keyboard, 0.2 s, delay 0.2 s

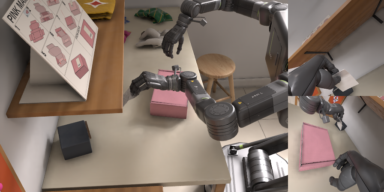R 129 807 1225, 0 100 0, -77 0 -64, 30, tips 15 25 124, 21 69 125, 4 69 125, -13 70 122, -27 72 109. L -62 780 931, -81 58 -8, 57 82 6, 0, tips 15 -39 124, 21 -50 125, 4 -51 125, -12 -47 121, -27 -49 109. Base. Camera 1750, -2 66 75, 100 2 0

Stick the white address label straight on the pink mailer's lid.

R> x1 L> d39 f2 w29 e3 j1
